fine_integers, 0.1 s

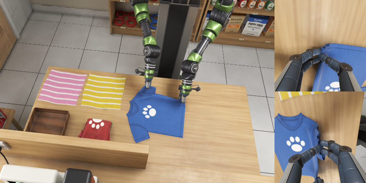R 385 -141 92, 8 0 -100, -100 1 -8, 0, tips 0 -4 141, 12 8 145, -12 7 144. L 425 81 46, 4 0 -100, 100 -1 4, 0, tips 0 5 141, 12 -7 144, -12 -6 144. Base. Camera 1281 -150 1356, -56 -3 -83, -11 99 4
38548,-14066,9171,-21701,21900,-943,0,0,-436,14118,1151,839,14460,-1151,667,14428,42481,8116,4596,22098,21945,415,0,0,529,14125,1151,-711,14446,-1152,-596,14424,0,0,0

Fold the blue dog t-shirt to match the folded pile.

39044,-13867,10408,-21612,21823,-1110,0,0,620,13603,1151,-336,13950,-1151,-338,13936,42265,8272,5423,22037,21877,603,0,0,-663,13525,1151,394,13940,-1151,483,13921,0,6,1
